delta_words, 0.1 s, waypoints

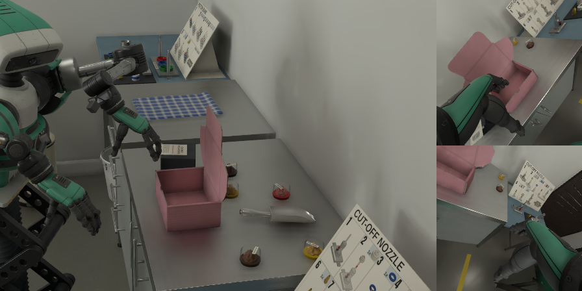R -314 828 1308, 0 100 0, 99 0 -14, 96, tips 15 -12 123, 21 106 124, 4 106 125, -13 107 122, -28 104 102. L -203 801 1630, 0 100 0, -99 0 14, 96, tips 15 12 123, 21 -106 124, 4 -106 125, -13 -107 122, -28 -104 102. Base. Camera 1851, 2 43 91, 100 -4 0

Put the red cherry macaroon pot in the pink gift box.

R left 1 tipaway 0 L left 1 up 1 tipaway 0 B520495455
